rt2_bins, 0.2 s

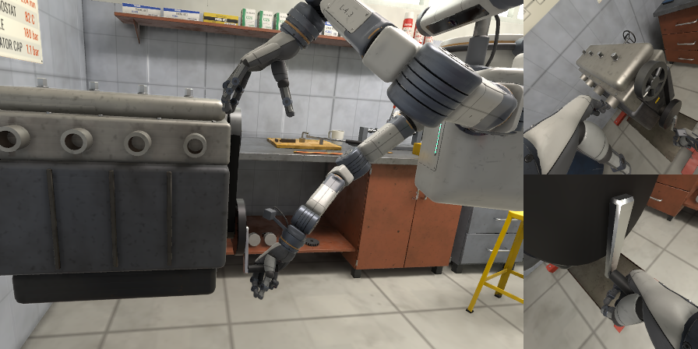R 477 121 590, 8 70 -71, 66 -57 -48, 0, tips 17 38 125, 21 51 123, 5 33 86, -9 31 82, -20 33 81. L 490 211 1053, 0 0 -100, -100 0 0, 96, tips 15 12 123, 21 -106 124, 4 -106 125, -13 -107 122, -28 -104 102. Camera 377 832 1075, 16 -96 -23, -98 -18 7

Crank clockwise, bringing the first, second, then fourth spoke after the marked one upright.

0 124 137 135 128 128 128 255 128 128 128 127 124 126 128 128 128 128 128 128 128 128 128 128 128 128 128 128 128 0 128 128 128 128 128 128 128 128 128 128 128 128 128 128 128
